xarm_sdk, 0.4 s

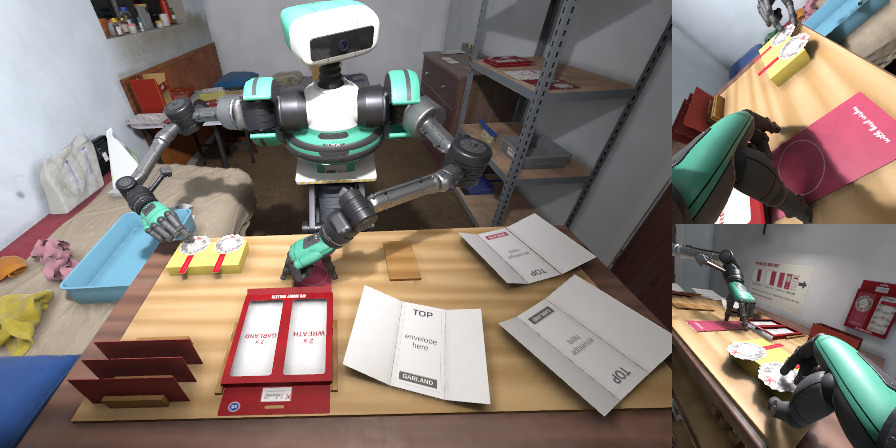R 387 -387 46, 17 62 -76, 76 41 50, 19, tips 15 23 124, 15 71 126, 6 43 74, -10 41 66, -21 39 60. L 519 -67 23, 0 -5 -100, 0 100 -5, 72, tips 15 13 123, 15 -105 124, 6 -43 74, -10 -40 66, -21 -39 59. Base. Camera 1009 19 542, -80 -2 -60, 1 100 -5
right.set_servo_cartesian([387.2, -387.2, 46.1, 146.6, -24.0, 133.1])
right.set_gripper_position(168)
right.move_thumb(14.6, 23.4, 123.8)
right.move_index(15.4, 71.3, 125.9)
right.move_middle(6.0, 43.5, 74.3)
right.move_ring(-9.7, 40.7, 66.5)
right.move_little(-21.0, 38.7, 59.8)
left.set_servo_cartesian([519.1, -67.1, 22.6, -177.2, -0.1, -179.8])
left.set_gripper_position(638)
left.move_thumb(15.1, 12.7, 122.9)
left.move_index(15.0, -105.4, 123.8)
left.move_middle(6.2, -43.3, 74.1)
left.move_ring(-9.7, -40.4, 66.2)
left.move_little(-21.2, -39.2, 59.3)
base.move(0.0, 0.0, 0.0)

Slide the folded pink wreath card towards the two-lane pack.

right.set_servo_cartesian([387.3, -387.2, 46.0, 146.6, -24.0, 133.1])
right.set_gripper_position(170)
right.move_thumb(14.4, 23.5, 123.8)
right.move_index(15.6, 71.9, 126.1)
right.move_middle(5.7, 43.7, 74.0)
right.move_little(-20.7, 38.7, 59.8)
left.set_servo_cartesian([515.7, -64.3, 28.0, -177.2, -0.1, -180.0])
left.set_gripper_position(467)
left.move_thumb(15.0, -0.8, 124.5)
left.move_index(15.0, -90.7, 125.3)
left.move_middle(6.2, -43.4, 73.8)
left.move_ring(-9.7, -40.4, 66.4)
left.move_little(-21.0, -39.1, 59.3)
base.move(0.0, -0.1, 0.0)
